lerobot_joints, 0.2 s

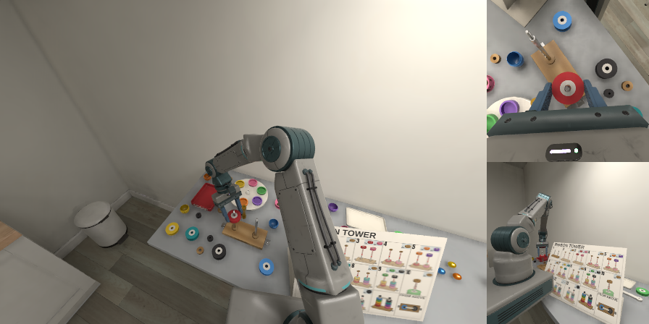R joints -18 48 28 94 -23 73 10, 430 259 120, -33 -33 -88, -71 71 0, 56. Torso joints 610. Base. Camera 8 162 780, 75 10 -65, 13 -99 0
{"j1.pos": -17.7, "j2.pos": 48.0, "j3.pos": 27.8, "j4.pos": 93.8, "j5.pos": -22.6, "j6.pos": 72.8, "j7.pos": 9.9, "grip.pos": 51, "t1.pos": 609.6, "forward.pos": 0.0, "left.pos": 0.0, "turn_left.pos": 0.0}

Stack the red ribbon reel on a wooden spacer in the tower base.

{"j1.pos": -17.9, "j2.pos": 52.2, "j3.pos": 27.5, "j4.pos": 93.7, "j5.pos": -24.9, "j6.pos": 69.3, "j7.pos": 11.4, "grip.pos": 42, "t1.pos": 608.5, "forward.pos": 0.0, "left.pos": 0.0, "turn_left.pos": 0.0}
